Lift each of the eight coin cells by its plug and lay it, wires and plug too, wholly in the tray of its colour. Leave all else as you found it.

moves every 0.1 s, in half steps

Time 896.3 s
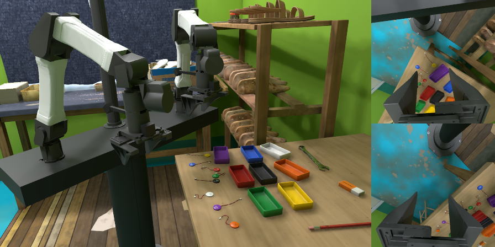C519 R461589428501600501568499573075 L505576485501600500570500572075

L500500500500500500460
R492482504499496502500 L501506483498480499460
R480456509495492503500 L503516457497448498460
R468430515492486504500 L510534426495412496500
R461406523490482503500 L519554398495382496500
R464400523490482500500 L531572377495362496460
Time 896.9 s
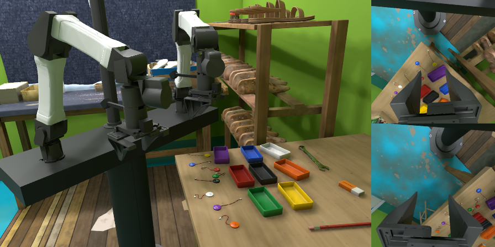C519 R458584430498600500565502576075 L505579479501600500549500587047

R471416518491486498500 L540584369495352496468
R474446513 L540590369494356495500
R479470507 L534596374491368495500
L525604397494392495500
L518610432498420496500
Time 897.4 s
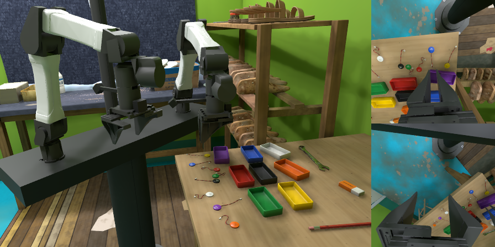C519 R455575432498600497562503579075 L509595460502600501478500598015

L511600460500446497500
L509580479501466498500
L505560494
hold
hold
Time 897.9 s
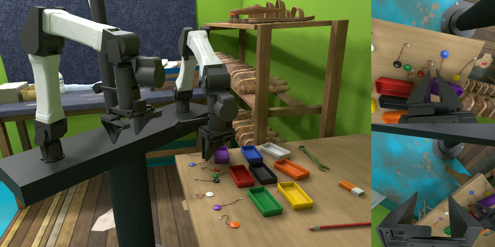C519 R454575432497600497561504579075 L510606456502600501458500591015

hold
hold
hold
L499522507506498499500
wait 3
L492522501502480507500
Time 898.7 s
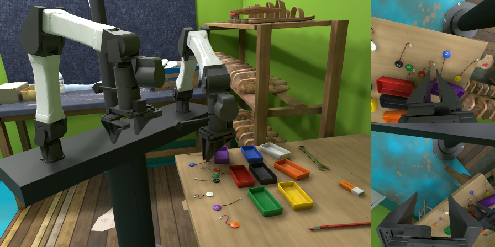C519 R454575432498600497561504579075 L510607455503600500457501590015

L484526495499462514500
L478534495499458517500
L478538498498462516500
L484536498
L491532495495482509500
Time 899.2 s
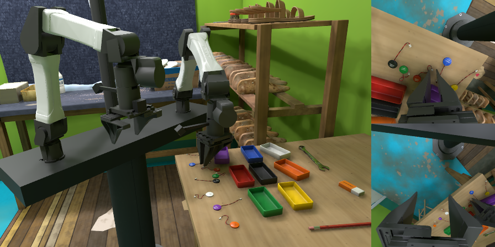C519 R454575432498600497562504579075 L508611455496600500442498581015

L494526495
L495522493495492503500
L495520496
L496518499499496502485
hold
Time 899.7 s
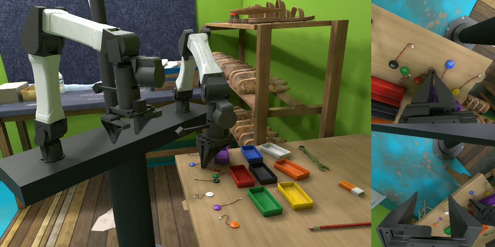C519 R454575432497600497562504579075 L508612454496600497439500579003

R501488498497496498500
hold
hold
hold
hold
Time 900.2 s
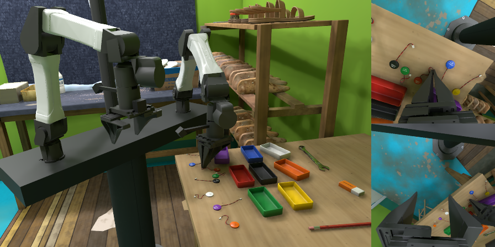C519 R454575432497600497561504579075 L508612454496600496439500579003

hold
L502478504501504498500
L509438502498512493500
L517402501497524488500
L528372494492538484500
L541366477486556479500
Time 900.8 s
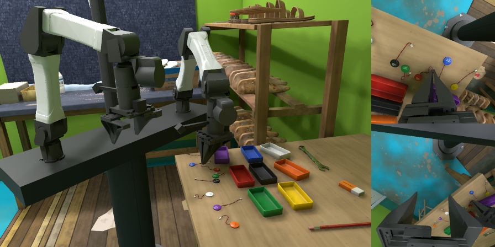C519 R454575432498600497562504579075 L509607454498600498444500583003

L554386467486574476500
L578422452481592470500
L604456437479602463500
L615492428478606460500
L612520426481602460500
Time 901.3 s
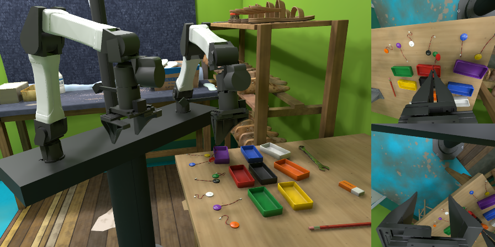C519 R454575432498600497561504579075 L520588443509597480481522596003

L596528433486588463500
L577522441488572467500
L554512454490554474500
L536508467492538481500
hold
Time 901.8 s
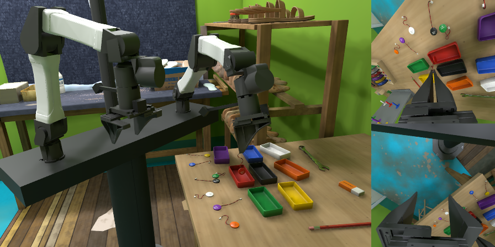C519 R454575432498600497562504579075 L536590431517592465528530591003

hold
hold
hold
hold
hold
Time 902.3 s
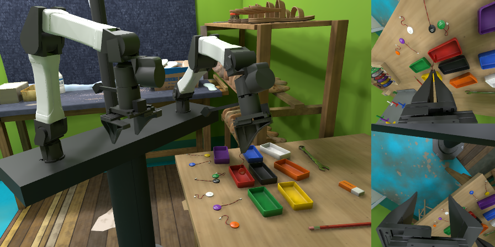C519 R454575432498600497562504579075 L536589431517591463534529589003

hold
L511524480496502499500
L511536470494502498500
L509550463493500499500
L504554465494498501500
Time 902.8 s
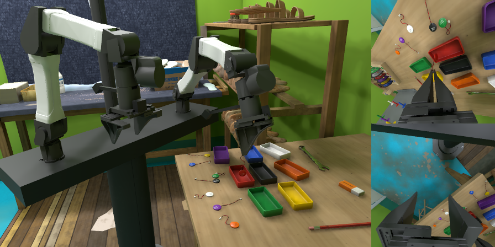C519 R454575432498600497562504579075 L537591429518591462534530589003

L501532483494498501500
L499504504496498502500
L491500537505500504500
L484508569518502506500
L483526573525502510500
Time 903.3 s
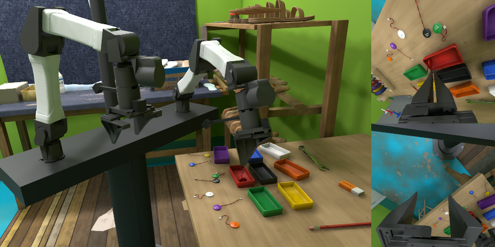C519 R454575432498600497562504579075 L536600432516593467534527590003

L488548567531502512500
L491564554533502513500
L492576545533500513500
L492578532528502512500
L490566525524502511500
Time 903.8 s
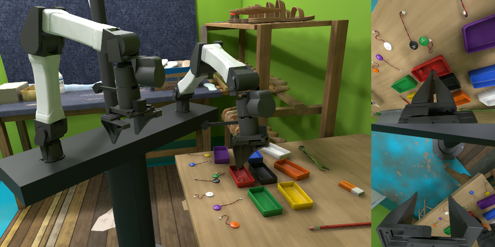C519 R454575432498600497562504579075 L534606438511597478533517593003

hold
L496518512509502505510
L497512510506502502507
hold
hold
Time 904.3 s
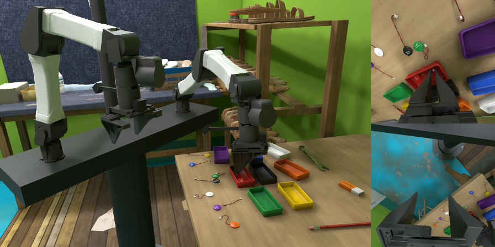C519 R454575432498600497562504579075 L533611440509599485533511594009

hold
hold
hold
hold
hold
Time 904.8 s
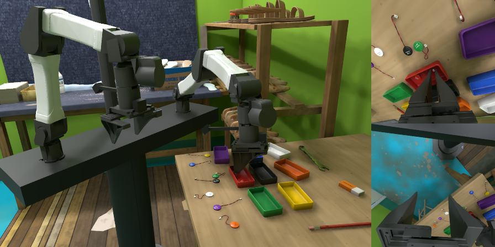C519 R454575432498600497562504579075 L533611440509599485533511594009

hold
hold
hold
hold
hold
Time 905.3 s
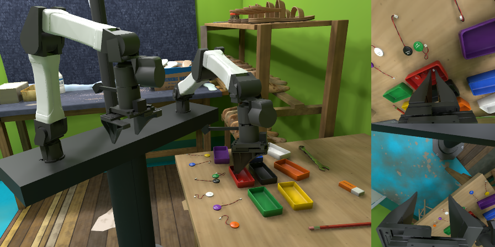C519 R454575432498600497562504579075 L533611440509599485533511594009

L499500507
L501476506503504502500
L501420498494504498500
L494372498484506495508
L463374537495508496500
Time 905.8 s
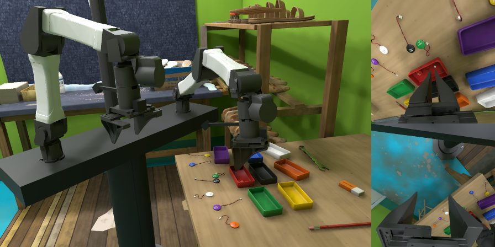C519 R454575432498600497562504579075 L533606440509598484533512594014

L429388577508512499500
L403422600513514500500
R500488497 L384470607514514501500
L379508614516516502500
L385524610513514503500
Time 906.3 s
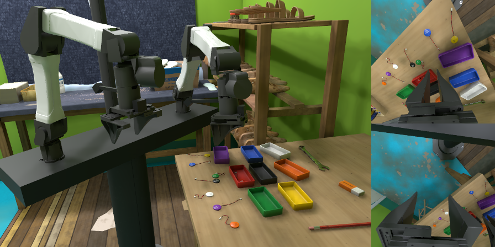C519 R454575432498600497562504579075 L517594458506599491541505591017

L391522600506512502500
L395516588500512503500
L411520567496510502500
L436532546496508502500
L463548527498504503500
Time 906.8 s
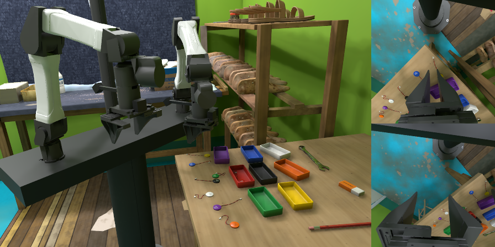C519 R454575432498600497561504579075 L498600478503600501549498587017

L482556514500500503500
L492542504
L495530496499498502500
hold
hold
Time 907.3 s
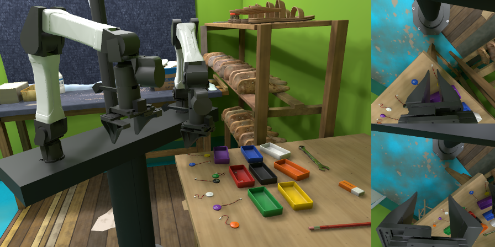C519 R454575432498600497561504579075 L496605479503600500550499586017

L495516503
hold
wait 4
L492528507503484502500
L489540507503474502500
L488550509503470502500
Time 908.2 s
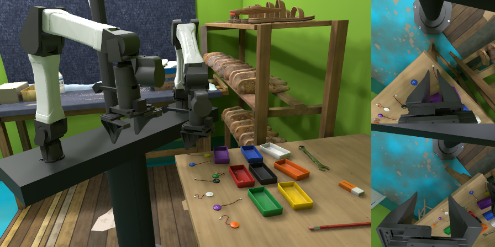C519 R454575432498600497561504579075 L496607480503600500546499589017

L488554509503474502500
L492548504
L493540499500488503500
L496534499
L494528501
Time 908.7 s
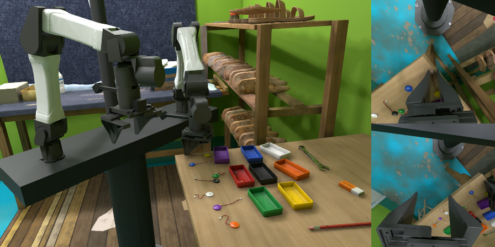C519 R454575432498600497561504579075 L495612480502600501538498592017

L495526503
L495526503503496502483
hold
L495526506503496502500
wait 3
L499486504502506501500
L506448502500514503500
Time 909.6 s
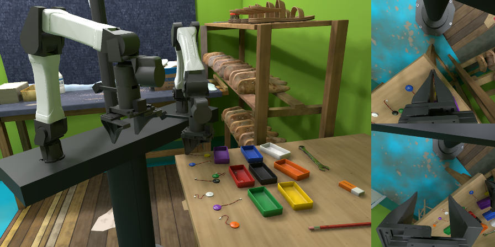C519 R454575432498600497561504579075 L495612480502600500538499592003

L518412499499522502500
L533382490497528500500
L557376473494534498500
L577390461492538494500
L594420442486544486500
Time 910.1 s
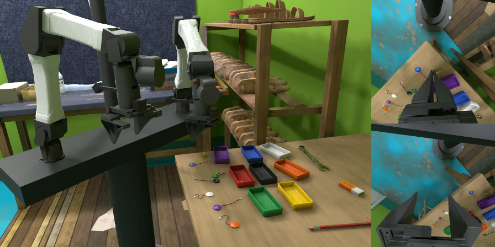C519 R454575432498600497561504579075 L503595474504600495551502586003

L606448421478548480500
L613478406473550473500
L618502392471550469500
L623510383466550466500
L629510372463550463500
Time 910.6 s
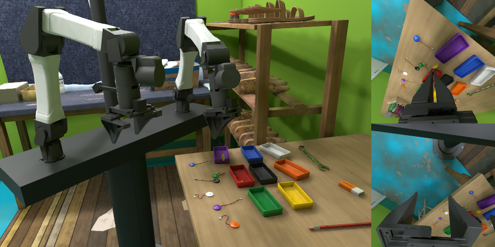C519 R454575432498600497561504579075 L521590458514596476571508570003

L631504366461548459500
L633500361459546455500
L627498358459546455500
L624496356460546453500
L624498356462544452500
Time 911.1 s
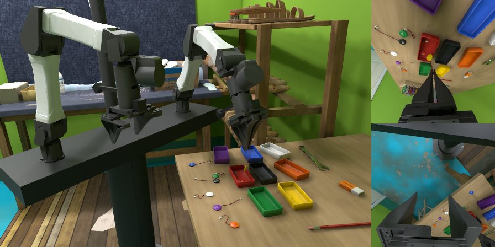C519 R454575432498600497561504579075 L542590435525583451587503550003

L623500357463542450500
L618504367464538451500
L611508376466532453500
L596510395471526459500
L578508414476520466500
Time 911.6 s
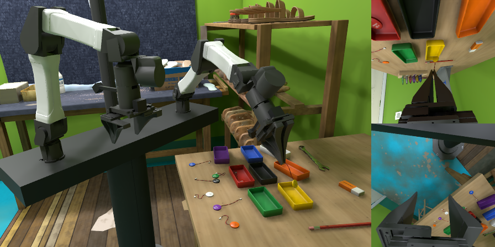C519 R454575432498600497561504579075 L561591414534565432593488535003

L556506435481516472500
L540502453
L525500469490508487500
hold
hold
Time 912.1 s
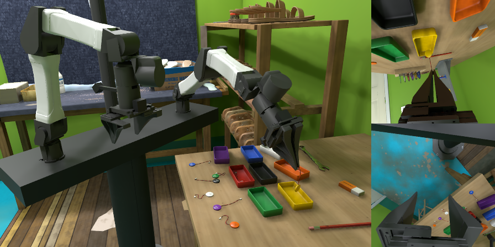C519 R454575432498600497561504579075 L566591408536557426593482531003

hold
hold
hold
hold
hold
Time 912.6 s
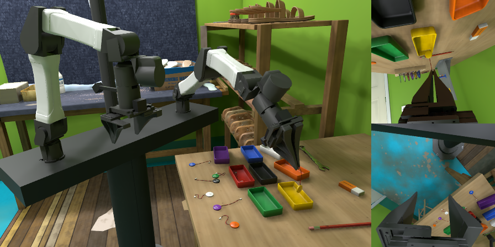C519 R454575432498600497561504579075 L566590408536557426593481531003

hold
hold
hold
L507512478491498498500
L504516465487496497500
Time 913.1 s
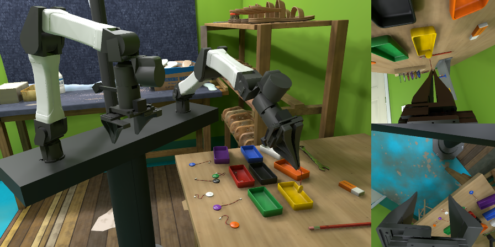C519 R454575432498600497561504579075 L566590408536556426593481531003

L503532457485496496500
L500544462487496497500
L497522478
L490492497
L482484529506500502500
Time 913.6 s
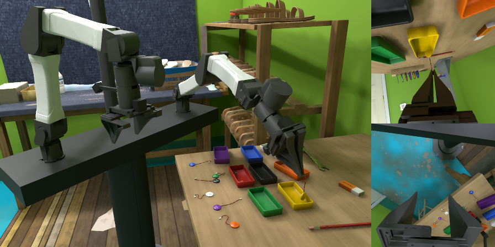C519 R454575432498600497561504579075 L566594404538552423593482533003

L477502561521500506500
L476532573533502510500
L481552566536502513500
L487566548533502513500
L490574535530502511500
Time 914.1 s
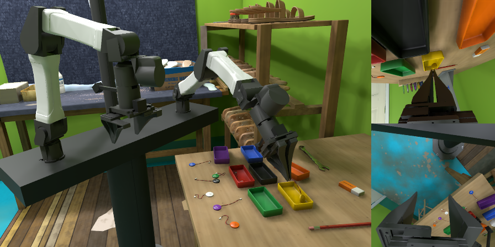C519 R454575432498600497561504579075 L562602414533567433594483530003

L495568519522502507500
L497566513518502506500
L496560515
L497544513512502504510
L500530510508502503507
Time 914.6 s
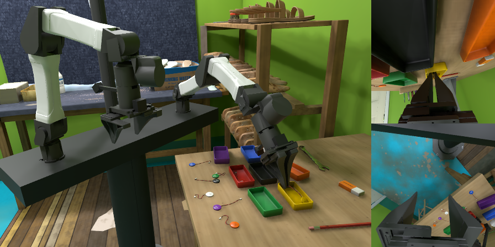C519 R454575432498600497561504579075 L562609415531572438595484528012

hold
L502516504504502501500
hold
hold
hold
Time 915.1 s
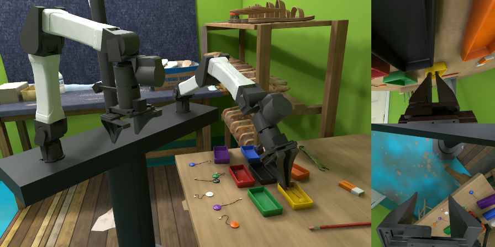C519 R454575432498600497561504579075 L562608415531572438595484528009

hold
hold
hold
hold
hold
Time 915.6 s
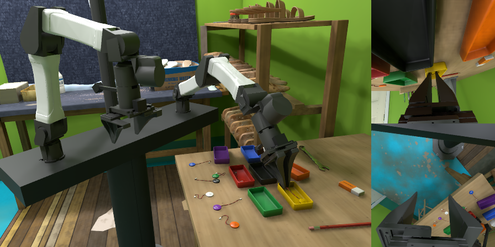C519 R454575432498600497561504579075 L562608415531572438595484528009

hold
L502506501
L501480498504504498500
L505412494500516484500
L500354500501532470508
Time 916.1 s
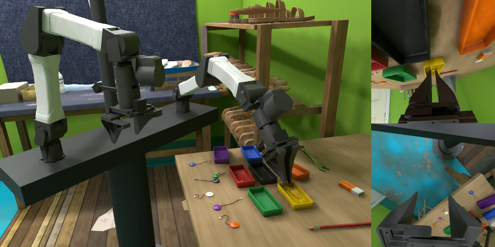C519 R454575432498600497561504579075 L562604414531571437595482526009

L470352535528552461500
L434362570558572456500
L395402601579592455500
L364460624592606458500
L352506643600616464500
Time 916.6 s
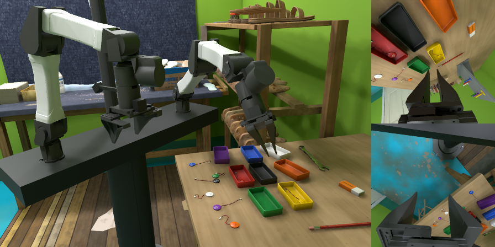C519 R454575432498600497561504579075 L550587424525581447589459479017

L357532655600622470500
L370532652590626477500
L377518643575628486500
L379502631563624494500
L385496613552614503500
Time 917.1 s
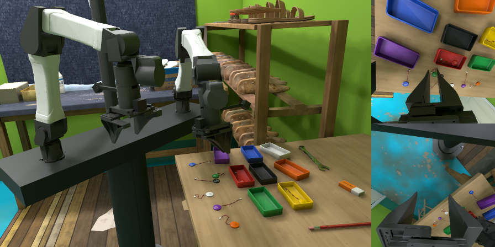C519 R454575432498600497561504579075 L526596448510598483551480416017

L402510578535592504500
L426532551523570506500
L456558534518546506500
L479568519513528506500
L493552505
